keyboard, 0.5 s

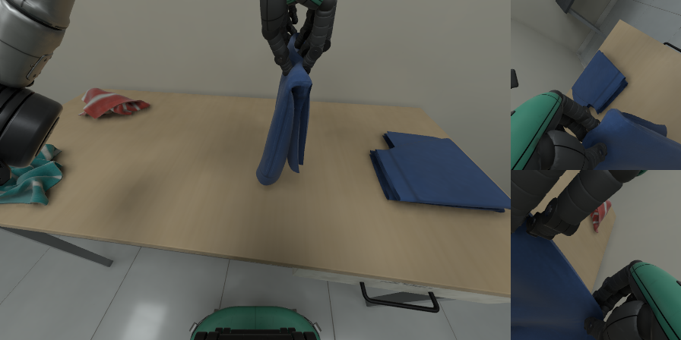R 84 90 439, 9 89 45, -98 0 20, 3, tips 15 42 123, 20 61 126, 4 59 125, -12 53 122, -28 54 110. L 50 88 277, 5 97 26, -98 0 20, 0, tips 17 -45 121, 22 -62 126, 3 -59 126, -13 -55 123, -28 -55 109. Base. Head 0 35. Camera 1195, 0 75 66, 100 0 0

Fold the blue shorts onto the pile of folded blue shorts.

R> x3 B -14 -126 3.3
